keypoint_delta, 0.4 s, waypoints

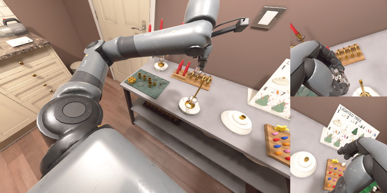R 473 212 114, 0 100 1, 80 0 60, 96, tips 17 -13 122, 29 106 123, 6 107 125, -18 107 121. L 249 233 376, 28 95 -12, -40 1 -92, 24, tips 16 -25 123, 25 -64 125, 6 -68 125, -14 -42 56. Base. Head 38 50. Camera 540, 0 77 64, 100 0 0

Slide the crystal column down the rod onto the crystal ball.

R500500499 L510500496506500513494500487t502483496i500506499m500510497r500501501 B499500500
